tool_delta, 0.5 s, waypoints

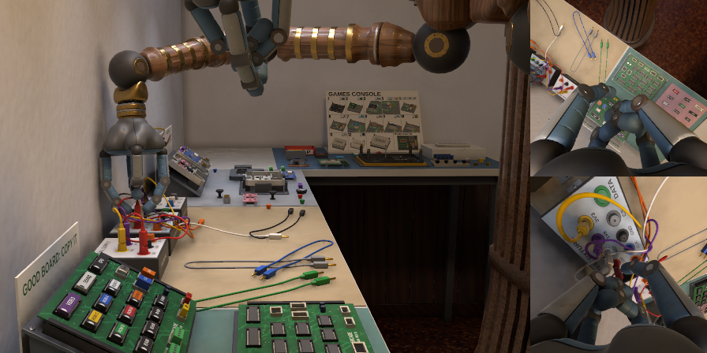R -263 287 1226, 7 97 -22, 29 -23 -93, 0, tips 0 20 148, 20 0 179, 0 -25 106, -20 0 179. L -11 16 810, 21 93 31, 97 -15 -19, 0, tips 0 -20 148, 20 0 179, 0 24 107, -20 0 179. Base. Camera 383, 0 18 98, 100 0 0

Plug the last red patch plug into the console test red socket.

R500504487494497512500t500505492i500500500m500499507r500500500 L500500500t500494495i501500500m500501506r500500499 B500500500
